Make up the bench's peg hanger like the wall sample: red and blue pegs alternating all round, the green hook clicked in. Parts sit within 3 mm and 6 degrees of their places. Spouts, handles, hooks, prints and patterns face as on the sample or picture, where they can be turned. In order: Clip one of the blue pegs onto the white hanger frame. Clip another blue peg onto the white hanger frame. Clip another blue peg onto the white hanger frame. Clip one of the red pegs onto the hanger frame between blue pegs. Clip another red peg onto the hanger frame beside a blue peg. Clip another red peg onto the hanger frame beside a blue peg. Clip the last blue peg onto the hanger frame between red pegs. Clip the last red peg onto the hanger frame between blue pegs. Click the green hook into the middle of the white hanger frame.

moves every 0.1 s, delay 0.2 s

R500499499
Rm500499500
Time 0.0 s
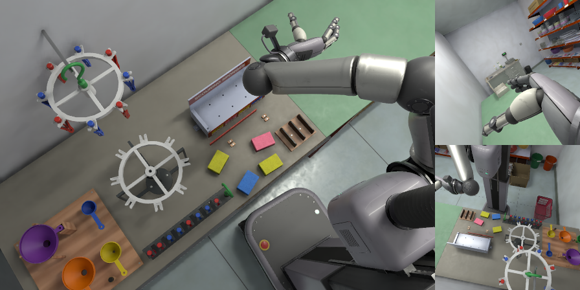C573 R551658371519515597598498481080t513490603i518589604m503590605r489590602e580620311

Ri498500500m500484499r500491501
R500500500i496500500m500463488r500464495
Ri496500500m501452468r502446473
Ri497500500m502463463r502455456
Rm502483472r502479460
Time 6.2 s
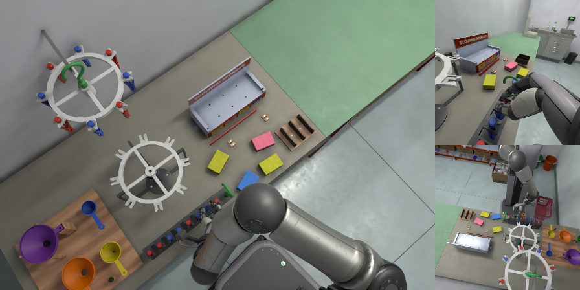C573 R490745275460575552579500561008t513525604i513555605m505537562r492534555e515653265

hold
hold
hold
R501500501500501500500
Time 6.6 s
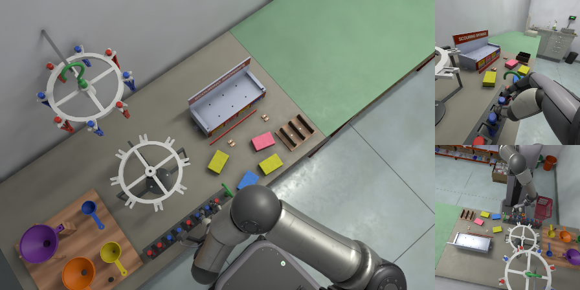C573 R490748275460575552579500561011t512523605i513556605m505537562r492534555e515654265

R501501502
hold
hold
hold
Rt500506500i500496500
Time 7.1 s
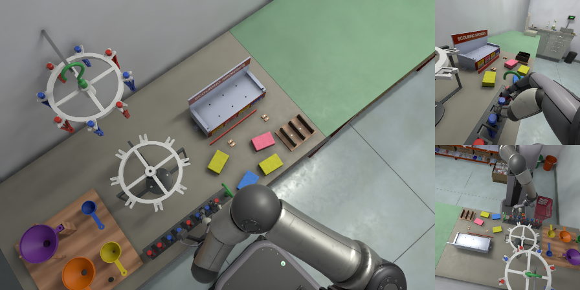C573 R490748276460576552579500561011t512523605i513556605m505537562r492534555e515654265

hold
Rt500506500i500495500
Rt500504500i500495500
Rt500503499i500498499
Rt501505498i501496498m500500498r500500498
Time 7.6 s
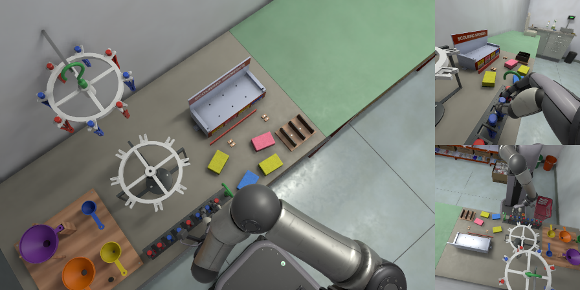C573 R490748276460576552579500561004t512528605i513552606m505537562r492534555e515654266

Rm500500497
Rt501506498i501494499r500500497
Rt500506499m500500497
Rr500500498
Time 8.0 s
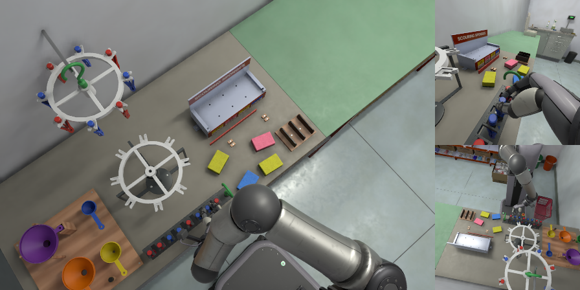C573 R490748276460576552579500561002t513529604i513552605m506537560r492534554e515654265

hold
hold
hold
R500497499
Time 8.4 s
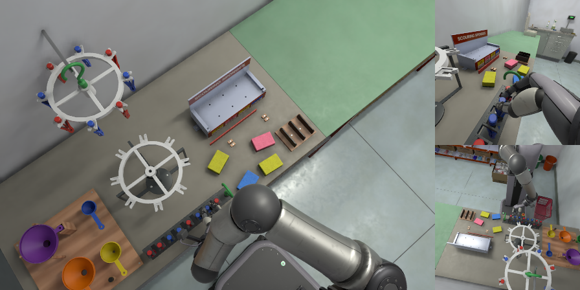C573 R490748276460576552579500561002t512529605i513551606m506537558r492534551e515654265

R501494498
R505493493
R510494487
R513494482
R514491482501498500500e501497499
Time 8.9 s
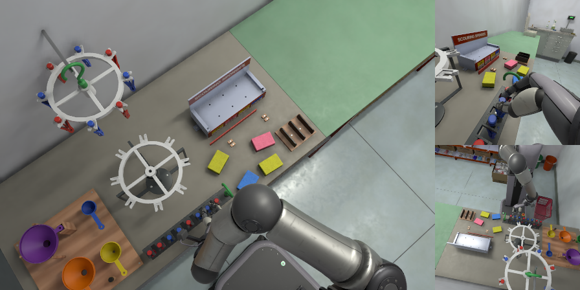C573 R491747275460576552580500561002t512529605i513551606m506537558r492534551e515653265

R510482486501495500500e507489503
R507471493500491500500
R503460497500488500500
R502454500500486500500
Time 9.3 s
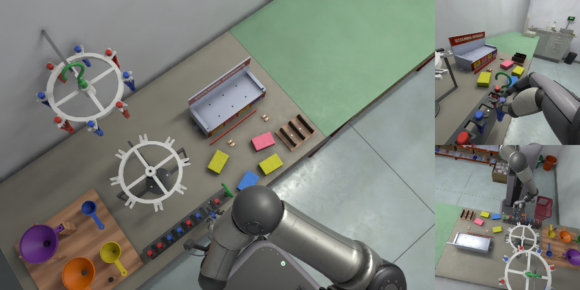C573 R495743269459575551578500563002t512529605i513551606m506537558r492534551e517650265

R501457502500485499500
R499464507500485500500
R497475517500483500500
R494484526500481500500
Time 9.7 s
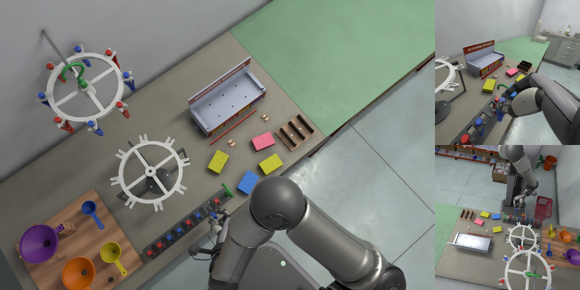C573 R495729269451576544566500575002t512529605i513551606m506537558r492534551e526637267

R492492534500479500500
R490496538500478500500
R490499539501477500500
R490500539501477500500
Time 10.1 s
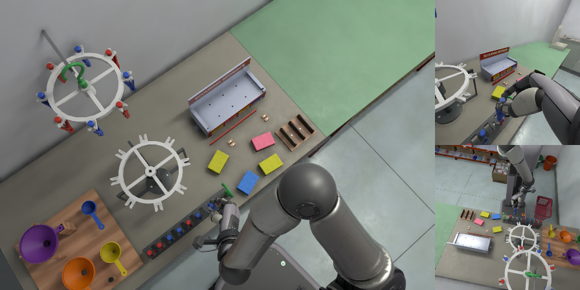C573 R493723278443576532549500587002t512529605i513551606m506537558r492534551e537631273

R491500537500477500500
R491499536500477500500
R491499535500477500500
R491500534500477500500
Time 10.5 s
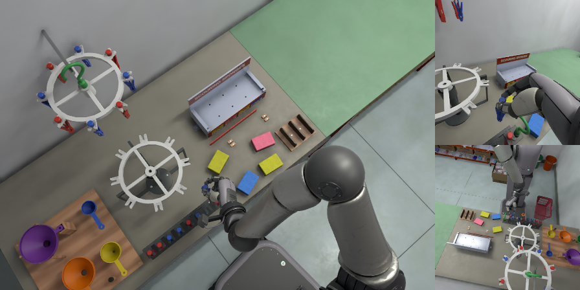C573 R489724290436576516524500597002t512529605i513551606m506537558r492534551e548630279

R491500534500477500500t502506498m500500499r500501499
R492500532501478500500
R493500528501480500500
R494500523501483500500
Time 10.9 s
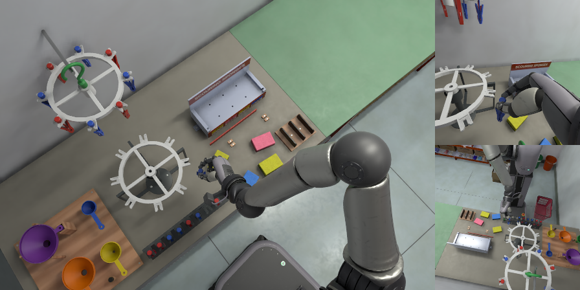C573 R485724301435576498498500600002t513529605i513551606m506537557r492534551e559632285

R495499517500487500500
R497499512500491500500
hold
R499499502
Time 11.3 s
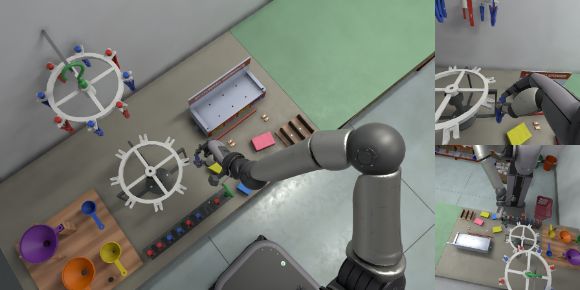C573 R483724309436576486479500598002t513529604i513552606m506537557r492535550e565636289

Rt500505499
hold
hold
hold
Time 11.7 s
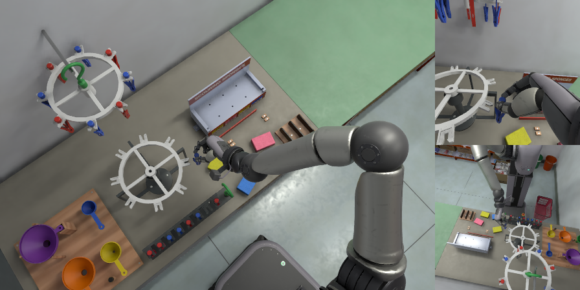C573 R483724310436576484476500597002t513529605i513551606m506537557r492535550e566636289

hold
R499499498
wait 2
R498505498500499500500
R497511498
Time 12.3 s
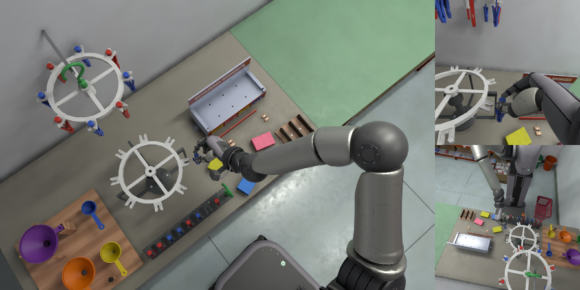C573 R483724310436576484476500597002t513529605i513551606m506537557r492535550e566636289

R496515499500498500500
R495515499
R492511498
R488507496
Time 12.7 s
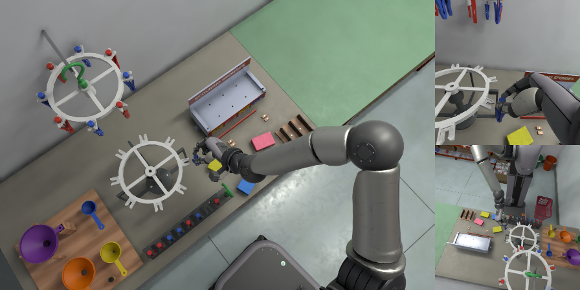C573 R482727309437576483475500597002t513529605i513551606m506537557r492535550e564640291

R484503494
R483502494
R485501495
R487500496
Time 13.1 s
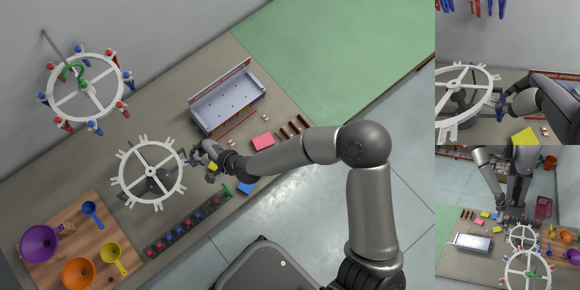C573 R478730308437576483474500597002t513529605i513551606m506537557r492535550e560641291

R491500497
R495501497
R498502498
R499503498
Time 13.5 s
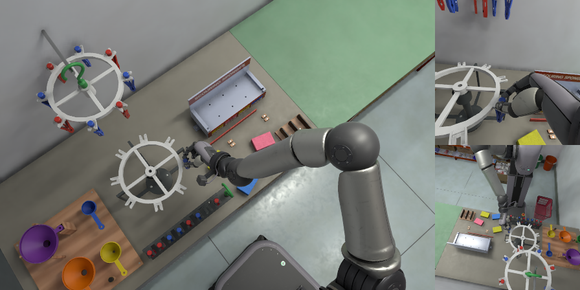C573 R474730307437576483474500597002t513529605i513551606m506537557r492535550e556642291

R499503499
hold
hold
hold
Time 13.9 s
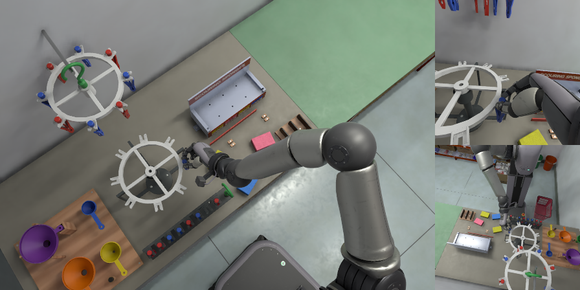C573 R474732307437576483474500597002t513529605i513551606m506537557r492535550e556642291

hold
R500498499500498500500
R500498499500497500500
R501498500500495500500
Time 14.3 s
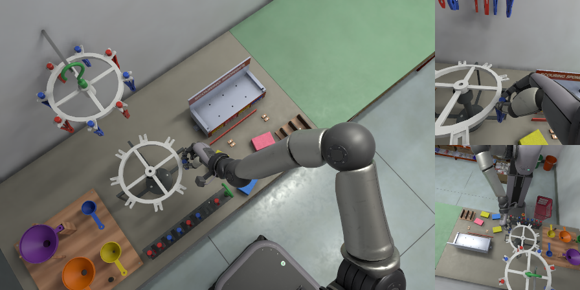C573 R474732307437576483474500597002t513529605i513551606m506537557r492535550e556643291

R501499500500495500500
R500500500
R500501499
R499501499
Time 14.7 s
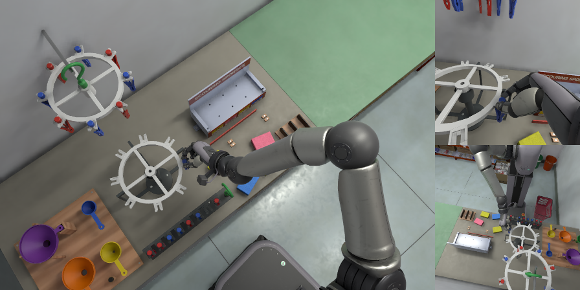C573 R474731307438575480469500595002t513529605i513551606m506537557r492535550e558643292

hold
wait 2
Rt500503499i500497499
Rt499500500i500499500
Rt500498500i500502500
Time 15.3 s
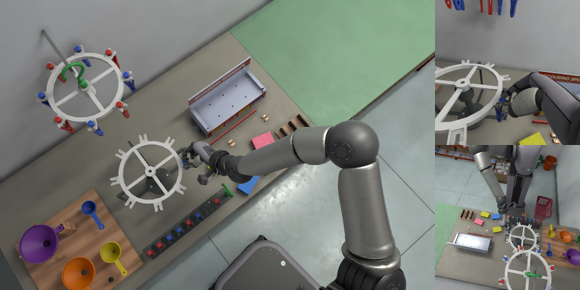C573 R474732307438575479468500595002t513529605i513551606m506537557r492535550e558644293

Rt500497500i500503500
Rt501496500i500504500
Rt501494500i500505500m500500501r500500501
Rt500495500i500503500m500500502r500499503
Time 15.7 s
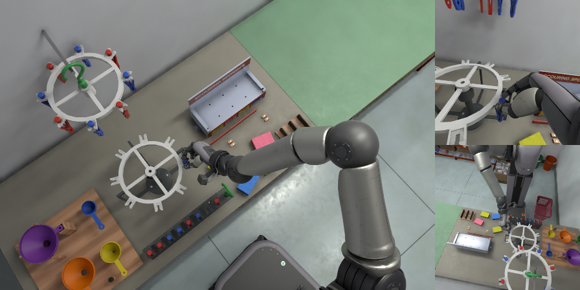C573 R474732307438575479468500595006t512527605i513553606m506537557r492535550e558644293

Rm500501503r500499504
Rm500500502
Rm500500502r500500502
R500495498
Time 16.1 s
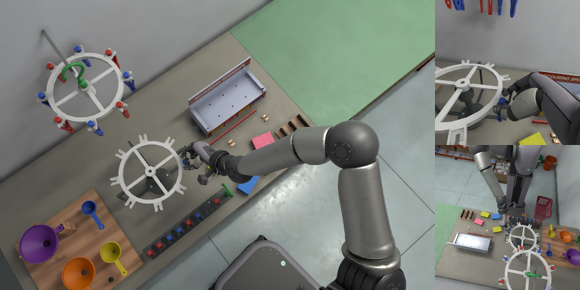C573 R474732307438575479468500595013t513521605i513557606m506537559r492534554e558644292

R500488498m500500502r500500501
R500482495501501500500
R499481489501502500500
R498484476500505500500
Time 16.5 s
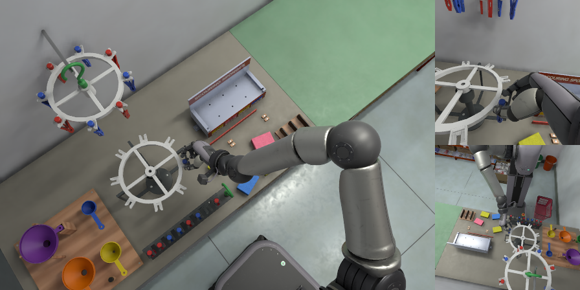C573 R474729307438575480469500595013t513521605i513557606m506537561r492534555e558641291

R496490462500509500500
R495495448500512501500
R495498438500514501500
R496502435500515501500
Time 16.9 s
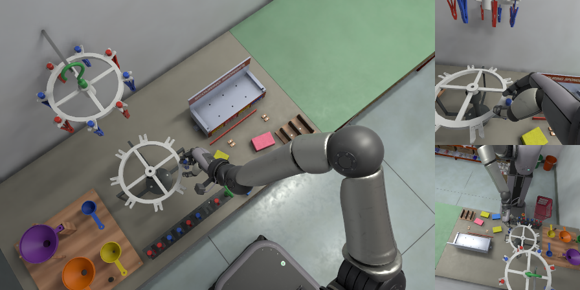C573 R473725297436575485477500597013t513521605i513557606m506537562r492534555e553635285

R496509436500516501500
R496520439500516501500
R496531444500516501500
R496537451500515501500
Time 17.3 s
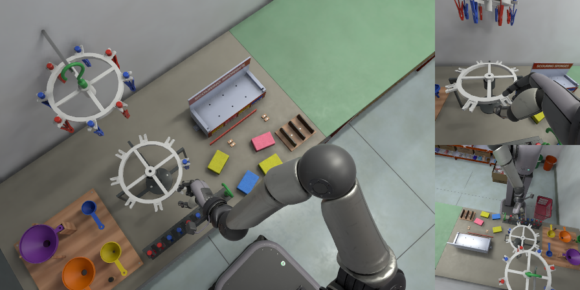C573 R472727277433574497495499600013t513521605i513557606m506537562r492534555e537635276

R496537459500513501500
R497534469500509501500
R497530480500506501500
R496526489
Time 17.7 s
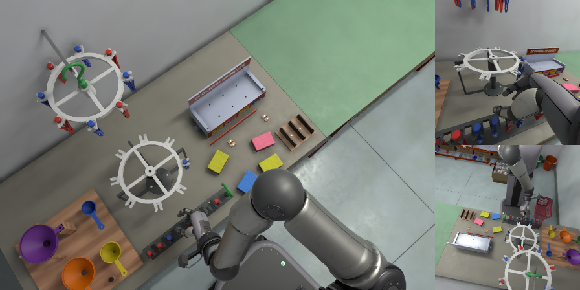C573 R471739263433574507510499599013t513521605i513557606m506537562r492534555e520647269

R496522496
R497515499
R499508500
R500503500
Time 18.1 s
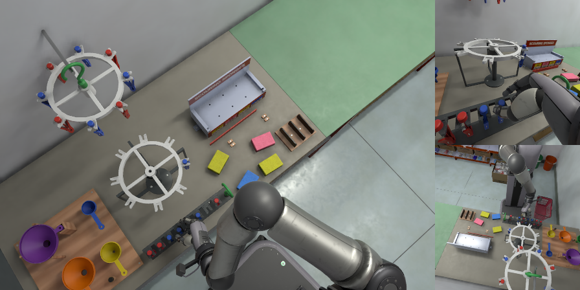C573 R470747260432573509513500599013t513521605i513557606m506537562r492534555e515655267

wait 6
R500500500
hold
hold
Rt500506500i500494500
R501499500
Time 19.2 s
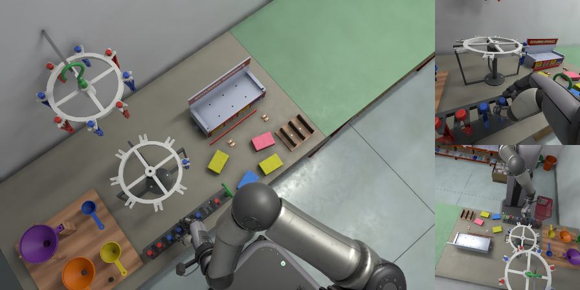C573 R470748260432573509513500599013t513521605i513557606m506537562r492534555e515656267

Rt500507500i500494500
Rt500503499i500497499
Rt500504498i501494498m500500499r500500499
Rm500500498r500500498
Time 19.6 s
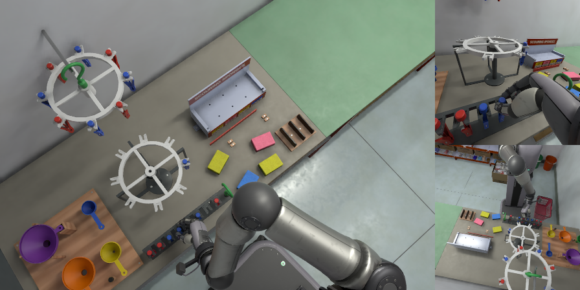C573 R470748260432573509513500599005t513527605i513553606m506537562r492534555e515656267

Rm500500497
Rr500500498
Rm500500498r500500498
Rm500500498
hold
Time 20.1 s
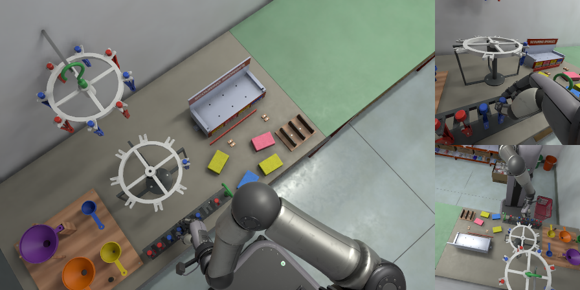C573 R470748261432573509513500599005t513527604i514552606m506537558r492534552e515656267

hold
R500499499r500501499
hold
hold
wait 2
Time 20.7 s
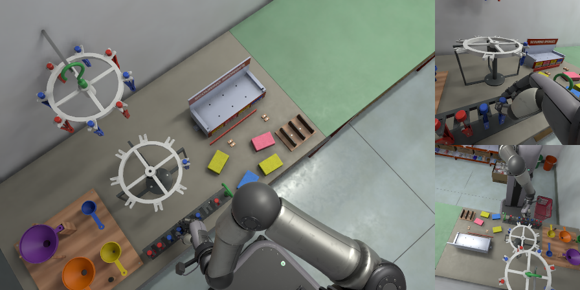C573 R469748261432573509513500599005t513527604i514552605m506537557r492535551e515656267

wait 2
R501497499
R502494498
R507493492
R511493486i500497499
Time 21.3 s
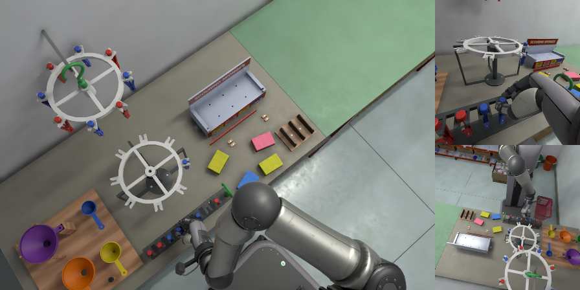C573 R469748260432573509513500599003t513528604i514551605m506537557r492535551e515655267

R513494482
R513491482500501500500
R509481486500502500500
R506469492500504500500
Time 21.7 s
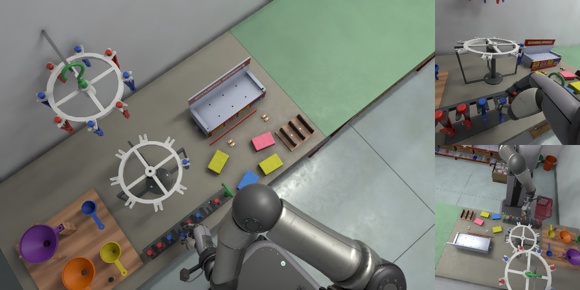C573 R473745256432573509513500599003t513528604i513550605m506537557r492535551e515654265

R502454496500505500500
R500445499500506500500
R498443506500506500500
R495446514500506500500
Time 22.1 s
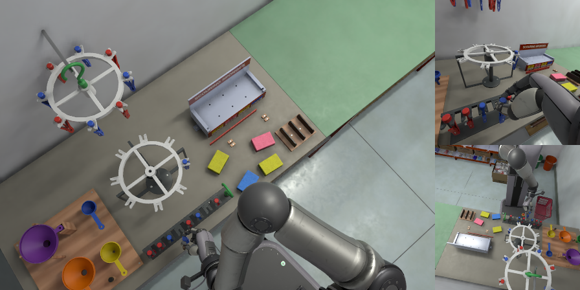C573 R475733254433573513518500598003t513528604i513550605m506537557r492535551e520645266

R492451527500507500500
R489455538500507500500
R486461548500507500500
R485468554501507500500
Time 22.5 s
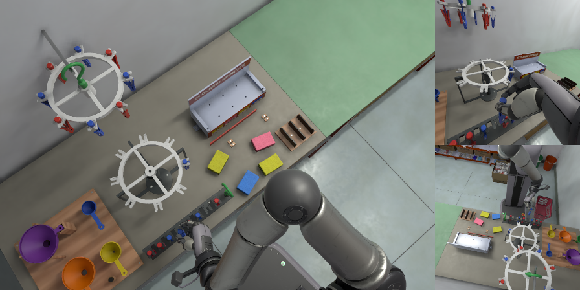C573 R472716261434573517526500597003t513528604i513550605m506537557r492535551e531635270

R483479559501508500500
R482489562501508500500
R482496564500508500500
R482499565500507500500
